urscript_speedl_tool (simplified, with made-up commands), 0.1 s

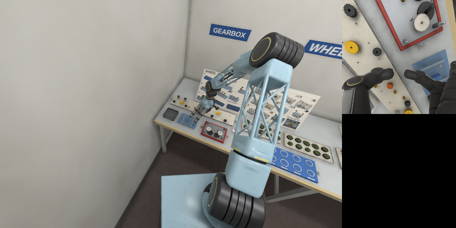R 279 877 716, -3 100 -3, -83 -4 -56, 23, tips 0 -24 158, 30 125 156, 0 22 160, -30 122 159. Base. Camera 930, 0 78 63, 100 0 0

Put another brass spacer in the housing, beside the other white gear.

speedl(in_tool([-0.254, -0.006, 0.002, 0.00, 0.00, 0.00]), a=5)
rq_move(216)
set_thumb([0.000, 0.000, 0.000])
set_index([0.000, 0.000, 0.000])
set_middle([0.000, 0.000, 0.000])
set_ring([0.000, 0.000, 0.000])
set_base([0.000, 0.000, 0.00])
